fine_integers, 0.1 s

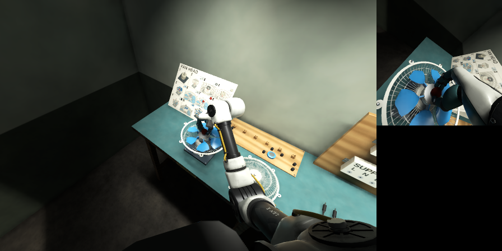R 537 -231 148, 0 0 -100, 87 49 0, 21, tips 16 28 125, 24 63 126, 6 64 125, -10 43 56, -22 41 51. Base. Head -15 46. Camera 70 -24 708, 67 -18 -72, -26 -97 0
53651,-23121,14766,15918,27069,-73,2077,1563,2767,12466,2355,6330,12575,605,6359,12524,-992,4282,5593,-2173,4150,5065,0,0,0,-2621,8019

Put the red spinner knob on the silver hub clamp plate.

53757,-23158,14814,15878,27070,-90,1970,1513,2657,12466,2355,6388,12577,605,6411,12524,-1003,4306,5576,-2111,4071,5111,-10,5,-5,-2608,8020
